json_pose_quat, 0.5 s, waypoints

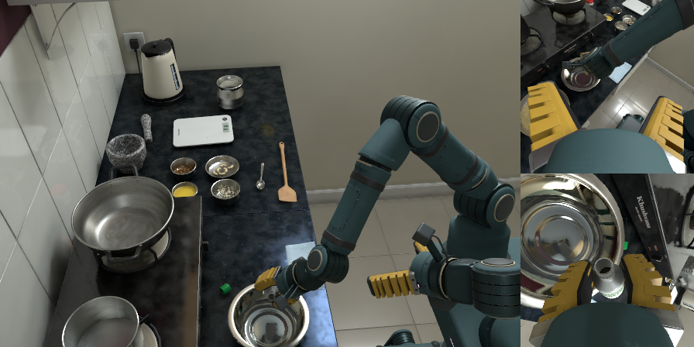R 607 -25 125, 59 -22 -78, 67 -40 63, 35. L 399 114 389, 48 -66 -58, -82 -57 -3, 87. Camera 660 602 1073, -4 -74 -67, -100 7 -2
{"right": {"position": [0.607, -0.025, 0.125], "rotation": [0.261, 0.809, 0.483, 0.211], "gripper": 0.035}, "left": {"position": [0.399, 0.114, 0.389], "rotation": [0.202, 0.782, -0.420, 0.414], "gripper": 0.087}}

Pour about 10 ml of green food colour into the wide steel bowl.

{"right": {"position": [0.610, -0.026, 0.120], "rotation": [0.301, 0.795, 0.495, 0.180], "gripper": 0.030}}
